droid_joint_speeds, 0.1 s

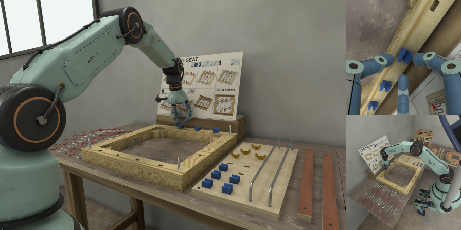R joints -8 39 64 -5 56 11, 642 80 73, 17 -2 -99, 99 -2 17, 35, tips 0 -25 146, 22 12 146, -22 12 146. Torso joints 152. Base. Camera -200 -458 283, 81 56 -18, 56 -83 -4

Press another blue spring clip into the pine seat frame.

[0.23, -0.45, 0.69, 0.09, -0.26, -0.29, 0.75, 0.000, 0.000, 0.000, 0.000, 0.000, 0.000, 0.000, 0.000, 0.000, 0.000, 0.000, 0.000, 0.00]
